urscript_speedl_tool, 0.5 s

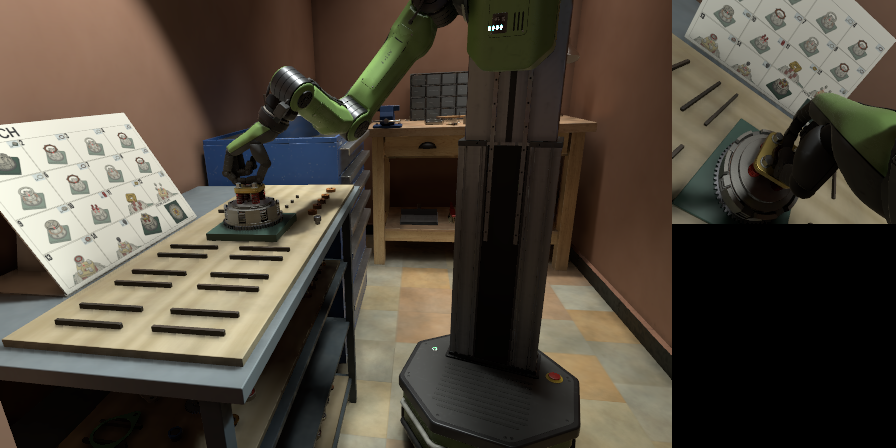R -194 193 870, -1 100 -1, -99 -1 15, 0, tips 19 43 103, 21 54 103, 7 44 70, -10 40 62. Base. Camera 1121, -1 31 95, 100 5 0

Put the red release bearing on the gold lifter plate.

speedl(in_tool([0.007, 0.006, -0.017, -0.02, 0.04, -0.01]), a=5)
rq_move(253)
set_thumb([-0.003, -0.023, 0.011])
set_index([-0.008, 0.025, 0.015])
set_middle([0.000, 0.000, 0.010])
set_ring([0.000, 0.000, 0.010])
set_base([0.000, 0.000, 0.002])
